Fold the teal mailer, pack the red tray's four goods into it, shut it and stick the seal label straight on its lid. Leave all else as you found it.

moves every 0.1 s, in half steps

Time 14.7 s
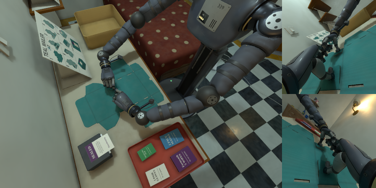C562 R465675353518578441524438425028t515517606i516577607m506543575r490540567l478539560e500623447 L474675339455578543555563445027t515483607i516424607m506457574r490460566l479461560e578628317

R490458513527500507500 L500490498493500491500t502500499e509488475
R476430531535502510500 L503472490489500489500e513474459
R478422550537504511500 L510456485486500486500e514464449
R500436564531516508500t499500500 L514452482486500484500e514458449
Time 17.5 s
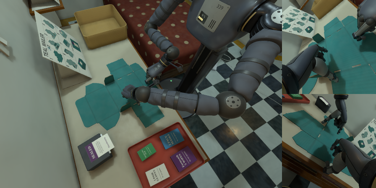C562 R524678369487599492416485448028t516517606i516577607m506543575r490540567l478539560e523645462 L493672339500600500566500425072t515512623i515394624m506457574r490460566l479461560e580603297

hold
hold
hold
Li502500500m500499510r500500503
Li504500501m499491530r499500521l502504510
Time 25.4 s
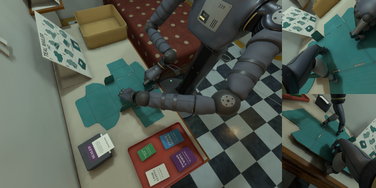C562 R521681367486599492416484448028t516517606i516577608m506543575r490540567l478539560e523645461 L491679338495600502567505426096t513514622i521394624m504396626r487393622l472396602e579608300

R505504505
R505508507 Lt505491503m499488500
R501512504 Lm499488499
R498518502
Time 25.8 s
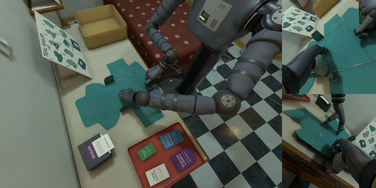C562 R524682369486599492416484448028t516517606i516577608m506543575r490540567l478539560e524645462 L491679338495600502567505426096t513512623i521394624m504395626r487393622l472396602e579608300

R496518500 Lt506492503m498488499
Lm498488499
R490512497 Lm498488498
R485512494i500498500e493496495 L509564505m499487498
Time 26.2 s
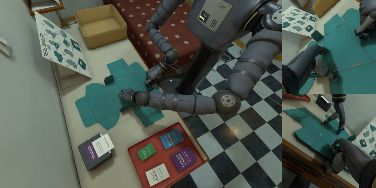C562 R524683369486599491416484448028t516517606i516577607m506543575r490540567l478539560e524646462 L491679339495600501567504425096t513513623i521394624m503390625r487393622l472396602e579608300

R479512489 Lt507493502
R475512489 L512560499t508490503m500496500
R477512489 L514560500t509489504m501499501
R477512489 Lm501501502
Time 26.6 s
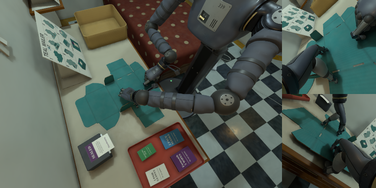C562 R521683367487599492416484448028t516517606i516576607m506543575r490540567l478539560e523645461 L491680339496600500567502425096t512514622i521394624m502385623r487393622l472396602e578608300

R479506489 L514560502t510489504m502503502
R481498492 Lt511489504m502505503
R485488492i500501500 Lt511488504i500501500m502506503
R489478495 L514558500t511488504m502508503
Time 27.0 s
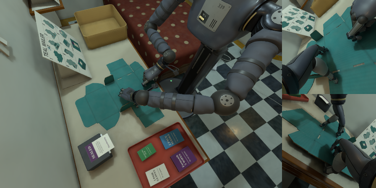C562 R519681366486599492416484448028t516517607i516576607m506543575r490540567l478539560e522644460 L491680339496600500567503425096t513514622i521394624m503385623r487393622l472396602e578608300

R491478495500500502500 L512558499t511487504m502509503
R489478495498500504500 Lt511487504m502511504
R489478493495500505500 L512556498t511486504m502512504
R487480492497500506500t500501500e489494495 Lt511484504m502513504
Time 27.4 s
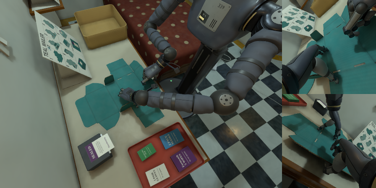C562 R518675366483598490416480449029t516517607i516577607m506543575r490540567l478539560e521644460 L490680339496600500566503425096t515515622i521394624m504386624r487393622l472396602e578608301

R485480490497500506500 L512556498m502515504
R483480490497500506500 Lt510483505m501516505
R483482490495500505500 L512554498t509482505i499502500m500518505
R481482488496500503500 Lt508481505i499503501m500519505
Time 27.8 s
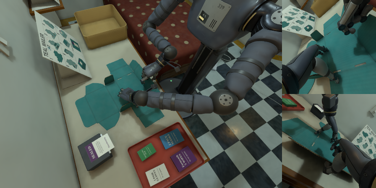C562 R516671364479597487417475449029t516517607i516577607m506543575r490540567l478539560e519643459 L490680339496600501566503425096t517515622i521395624m505387624r487393622l472396602e578608301

R479484487498500504500 L512554498t508481505i499504501m500520504
R477486487t499501498 Lt507480505i500506502m499521504
R481490490 L513554496t507479505m499522504
R487496492500500500500 Li500506502m499523504
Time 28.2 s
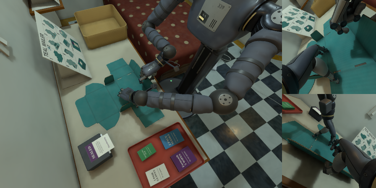C562 R513668362476596486418472450028t516517607i516577607m506543575r490540567l478539560e518642457 L490679339496600501566503425096t517516622i520398625m505388624r487393622l472396602e577608301

Lt506477505m499524503
Li500506501m499525503
Lt505476505m499526503
R483506494500500502500t500501498 Lt505475506i501506501m499527503
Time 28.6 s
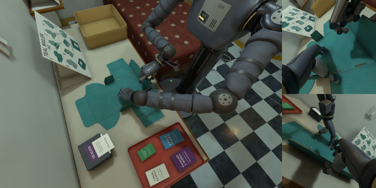C562 R513667362476596485418471450028t516517607i516577607m506543575r490540567l478539560e518642457 L490679339496600501566503425096t517517621i520399625m505389624r487393622l472396602e577608301

R467508490495500507500 Lt505473506i501508502m499527503
R452510494492502513500 Lt505473506i501509502m499528503
R445510505492502513500t499501499e485486526 Lt505473506i501509503m499528503
R442512515492500513500e481484536 Lt505472506m499529503
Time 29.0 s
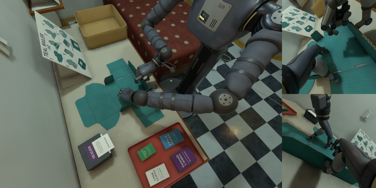C562 R504668362467592480421461452027t517518606i516577607m506543575r490540567l478539560e516640460 L490679339496600501566504425096t516515622i521401626m504391625r487393622l472396602e577608301

R441512521493500511500t498500499e483484542 Li501508502
R443512523495500511500 Lt504472506i501506501m500529502
R441514521492500513500 Li501503500
R444522513492500515500 Lt504473505i501500499
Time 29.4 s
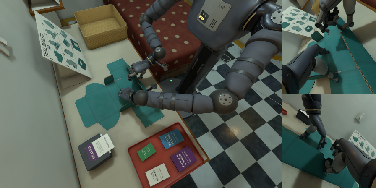C562 R494669367458587474426451455027t516518606i516577607m506543575r490540567l478539560e513637468 L490679339496600502566504425096t517513623i521405627m503394625r487393622l472396602e577608301

R447532505490500519500 Lt503473505i500497499m500527501
R458540499490500519500 Li500495499
R470544496490500517500t499499500 Lt503474505i501494498
R474546495495500511500t499497501 Li501493498m502523502
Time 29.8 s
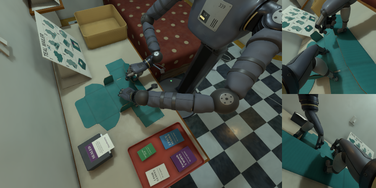C562 R489671366448578467433438459024t515521605i516577607m506543575r490540567l478539560e515638471 L490679339496600500567503425095t515509624i521401626m501398625r487393622l472396602e577608301

Rt499495501 Lt503478504i501494498m503521502
R474538497502502502500t500494502 Li501493497m503520502
Rt501493502 Lt503479503i500495498m503520502
Rt501492502 Lt503480504m504519503
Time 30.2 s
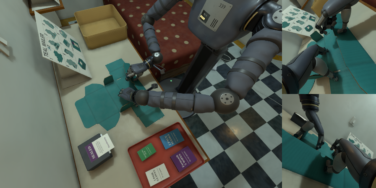C562 R489672366447578467434437459024t514521605i516577607m506543575r490540567l478539560e516639471 L490679339496600500567503426096t515509624i521398625m502398625r487393622l472396602e577608301

Rt502491502 Lm504518503
Rt502490502 Lt503481503i500496499m504517503
Lt502482503
Rt503490502 Lt502483503m504516502
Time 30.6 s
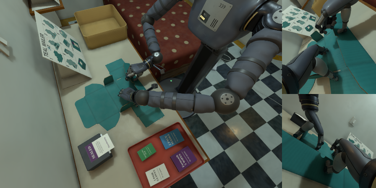C562 R489671366447578467434437459025t515520606i516577607m506543575r490540567l478539560e516639471 L490679339495600500567503426096t516509624i521395624m503398626r487393622l472396602e578608301

Rt503489502 Lt502483503m504515502
Lt502484503m504514502
Rt503489501 Lm504513502
Rt503489501 Lt501485503
Lm504512502
Rt503488501 Lt501486503m505511503
Lt501487503m505510503
Rt504488501 Lm505509503
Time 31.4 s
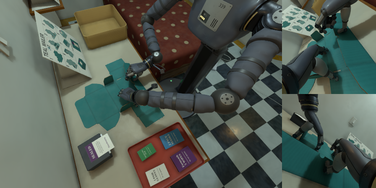C562 R489671366447578467434437459027t516519607i516577607m506543575r490540567l478539560e515638471 L490679338495600500568503426096t516509624i521394624m504397626r487393622l472396602e578608301

Rt504488500 Lt500488503m505509502
Lt500489502m505508502
Rt504487500 Lt500490502m504507502
Lm505506502
Lt500490502m505505502
Lt500491502
Lm505504502
Rt504487499 Lt499492502m505503502
Lt499493502
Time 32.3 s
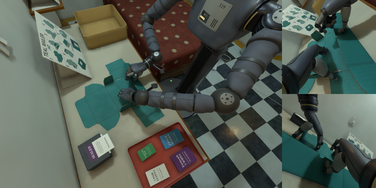C562 R489671366447578467434437459027t516518607i516577607m506543575r490540567l478539560e515638471 L490679338496600500568503427096t516509624i521394624m504397626r487393622l472396602e578608301

Lm505502502
Rt504486499 Lt499494502m505501502
Lt499495501
Lt499496501m505500501
